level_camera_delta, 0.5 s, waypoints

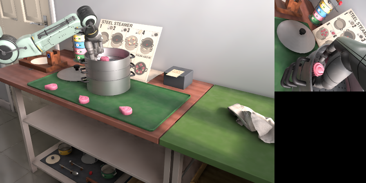R -207 413 1222, 11 99 0, -5 0 100, 34, tips 19 20 149, 20 92 150, 8 52 89, -14 48 79. Camera 558, 0 43 90, 100 -1 0

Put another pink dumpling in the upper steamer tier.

R493454495500497499499t500500500i500501500m500500500r500500500
